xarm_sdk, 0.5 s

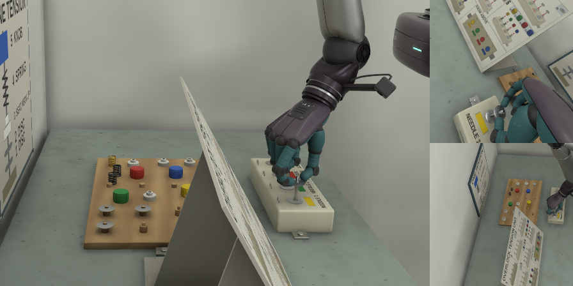R 334 119 56, 0 0 -100, 77 64 0, 10, tips 17 29 107, 18 63 108, 7 45 63, -10 43 56, -22 42 51. Base. Camera 511 1062 423, -4 -95 -30, -100 3 5
arm.set_servo_cartesian([333.8, 118.9, 56.2, 179.9, 0.1, 130.0])
arm.set_gripper_position(92)
arm.move_thumb(17.4, 28.9, 106.7)
arm.move_index(17.9, 63.5, 108.2)
arm.move_middle(6.5, 45.1, 62.9)
arm.move_ring(-9.9, 43.2, 55.7)
arm.move_little(-22.0, 42.0, 50.8)
base.move(0.0, 0.0, 0.0)

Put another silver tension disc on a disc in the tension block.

arm.set_servo_cartesian([333.1, 118.0, 51.9, 179.9, 0.1, 130.0])
arm.set_gripper_position(0)
arm.move_thumb(17.4, 31.6, 104.6)
arm.move_index(18.8, 58.0, 105.7)
arm.move_middle(6.6, 44.4, 62.7)
arm.move_ring(-10.0, 42.6, 56.0)
arm.move_little(-21.6, 42.0, 50.7)
base.move(0.0, -0.1, 0.0)
